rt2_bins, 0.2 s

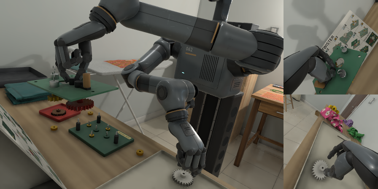R 464 243 57, 0 0 -100, 17 98 0, 18, tips 17 22 124, 26 70 125, 6 44 75, -13 40 66. L 720 43 288, 4 9 -100, -97 26 -2, 0, tips 17 -36 123, 24 -58 124, 6 -45 64, -14 -43 57. Camera 917 500 426, -65 -69 -32, -75 65 13

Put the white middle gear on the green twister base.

0 128 128 128 128 128 128 205 128 128 128 128 128 128 128 128 128 128 128 128 128 128 128 128 128 128 255 128 128 128 128 128 128 128 128 128 128 128 128
